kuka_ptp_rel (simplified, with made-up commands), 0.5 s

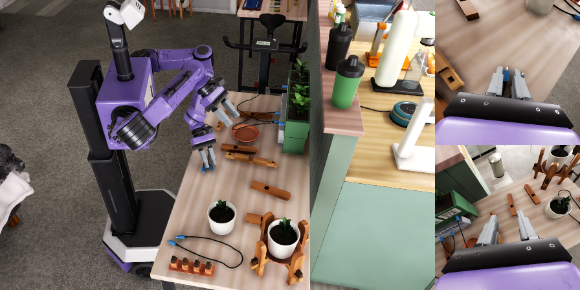R joints 155 51 60 128 49 114 59, 461 -240 289, 63 -38 -68, -52 -85 0, 42. L joints 95 7 74 110 37 47 47, 378 -208 27, 28 -67 -69, -92 -38 0, 22. Torso joints 691. Base. Camera 385 -1240 1086, 2 73 -68, 100 -3 -1

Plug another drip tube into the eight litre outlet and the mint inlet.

L: PTP_REL {A1 -0.17, A2 -0.14, A3 -0.14, A4 -0.28, A5 -0.13, A6 -0.17, A7 0.06}
